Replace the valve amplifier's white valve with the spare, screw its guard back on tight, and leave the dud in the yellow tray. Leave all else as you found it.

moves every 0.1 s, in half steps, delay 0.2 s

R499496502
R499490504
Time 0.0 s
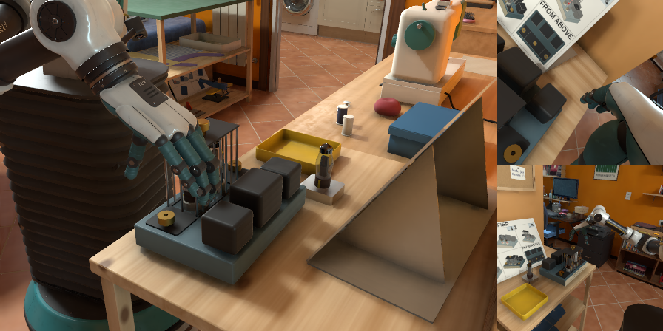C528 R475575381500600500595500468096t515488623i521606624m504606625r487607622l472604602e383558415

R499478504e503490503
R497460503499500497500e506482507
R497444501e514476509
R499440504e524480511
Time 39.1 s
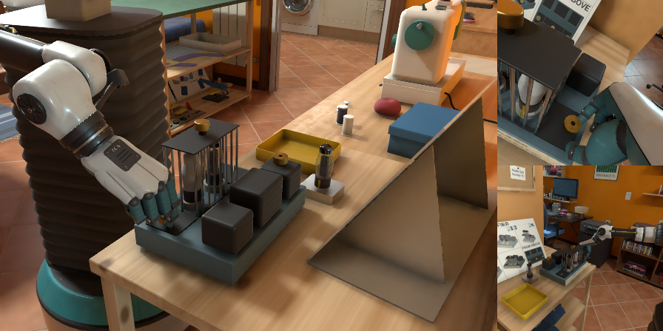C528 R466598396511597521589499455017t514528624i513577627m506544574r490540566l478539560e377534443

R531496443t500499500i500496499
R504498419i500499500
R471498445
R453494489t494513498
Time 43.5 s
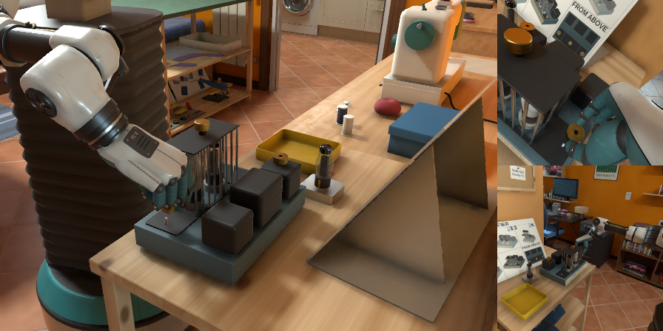C528 R472591393506597522597500474009t515530624i515563625m506544566r490541558l479540553e389539444

R584482480505534498500m500501498r499501499l500501499
R571506488503530499500
R548516492498522499500
R522518498r500501499l500501499
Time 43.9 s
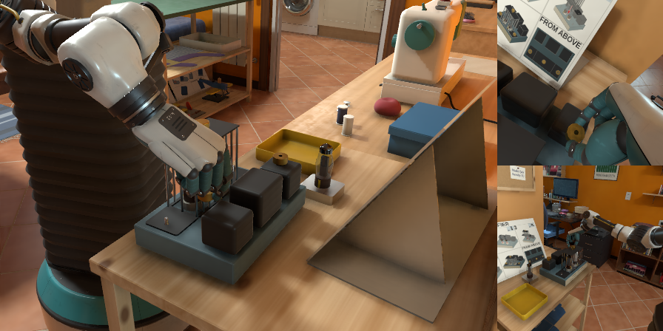C528 R488584388510597523591501458009t515530624i515563625m506544563r490542556l478541551e408540447

R504512501
hold
R497500503
hold
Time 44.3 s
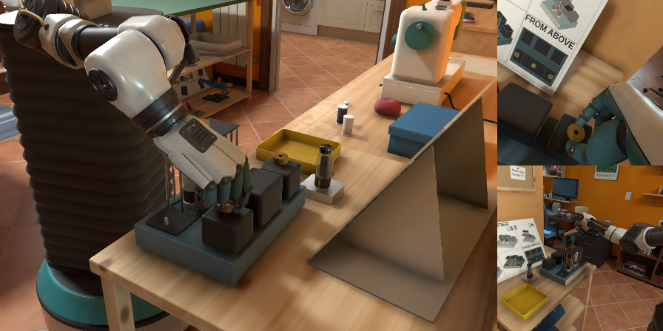C528 R493587387512597521588500452009t515530624i515563625m506545563r490543556l478542551e416541451

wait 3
Rt501518494i503482494
Rt500502500i500498500
Rt500498500i500502500
Rt500496500i500504500
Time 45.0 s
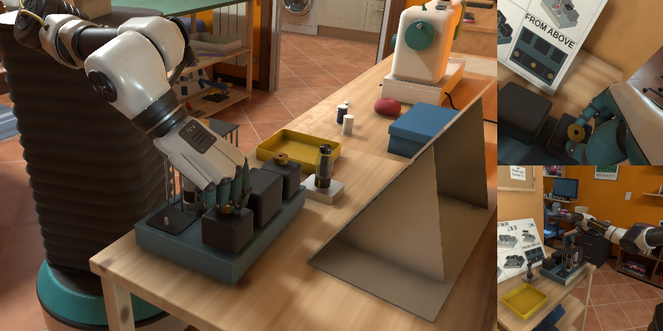C528 R493587386512597521588500452010t515529624i515564625m506545563r490543555l478542550e416541451

Rt500491500i500509500m500500502r500499502l500499501
Rt500491500i500509500m500499505r500499504l500499503
Rt500495500i500505500m500500506r500498508l501498506
Rm500500506l501499504
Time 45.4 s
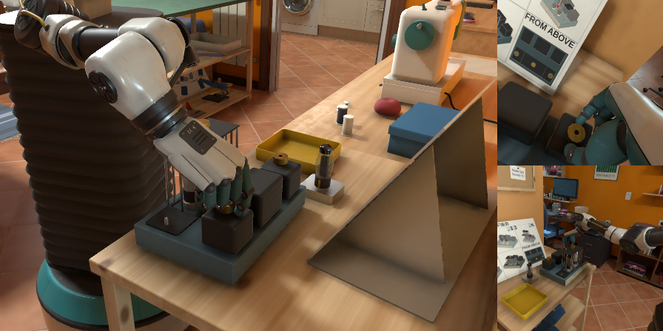C528 R493588386512597521588500452020t515523624i515571626m506545564r490542556l478541551e416541451

Rt500501500m500500506r500500504
Rm500499505r500500502l500500502
Rr500500502
Rr500500502
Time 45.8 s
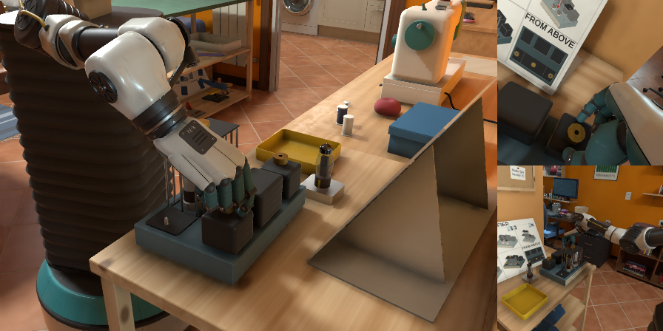C528 R493588386512597521588500452024t515520624i515574625m506544572r490541563l478540556e416541451

Rm500500501l500500502
Rr500500501
hold
hold
R496494505l501499501
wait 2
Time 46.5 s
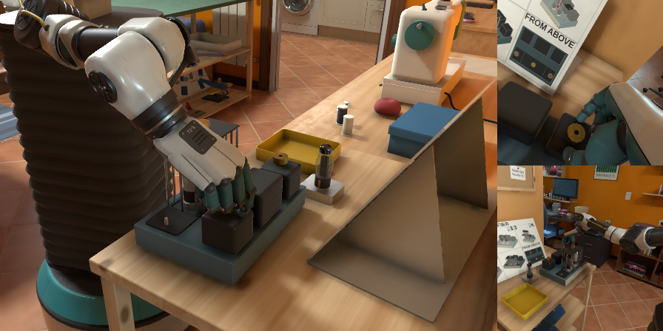C528 R493588386512597521588500452023t515520624i515574625m506543574r490540566l478540559e416541451

hold
R499476504
R496454505
R491432507
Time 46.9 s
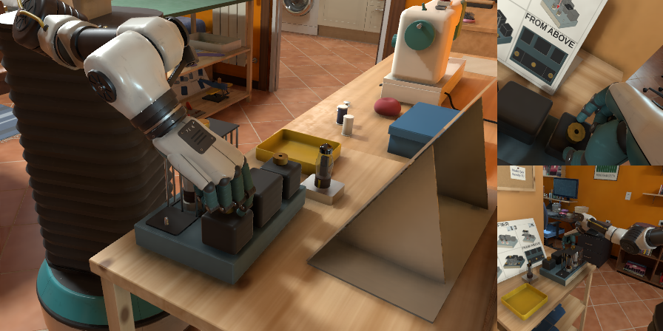C528 R492587387512597521588500452023t515520624i515574625m506543574r490540566l479539560e416541451

R485426512
R486444510
hold
hold
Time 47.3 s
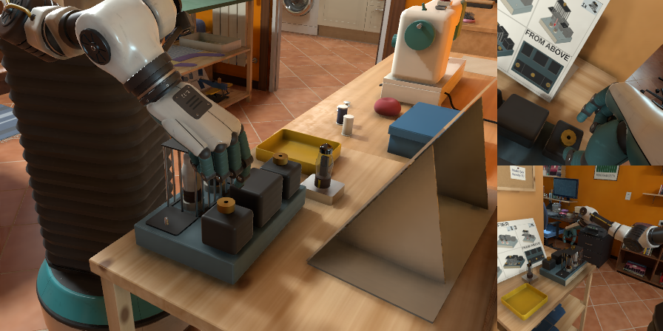C528 R491575387512597521587500452023t515520624i515574625m506543574r490540566l479539560e411540448

hold
R499496504
Rt500499500i500501500m500500501
Rt500492502i501509502m499501512
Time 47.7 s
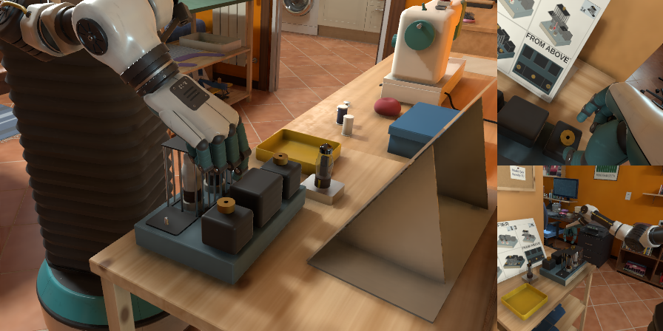C528 R491574388512597521588500452023t515520624i515574625m506543574r490540566l479539560e410539448

Rt500481501i502520501m498512532
Rt500473499i505525499m498539546
Rt500476497i504521497m499559537
Ri506513498m502547518
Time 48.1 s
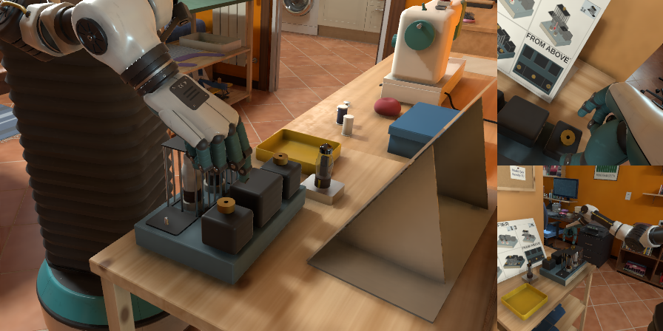C528 R490574388512597521588500452045t515508626i516588627m505548597r490540566l479539560e410539448

Rm502528503
Rm502510500
Rt500499500
hold
